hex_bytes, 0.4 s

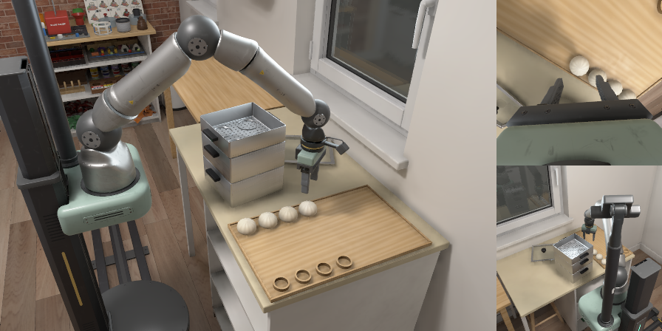R 175 719 999, 0 100 0, -47 0 -88, 64. Base. Camera 837, 0 55 84, 100 1 0

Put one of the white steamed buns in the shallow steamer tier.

82480EA2B8027EF8886B9800800800
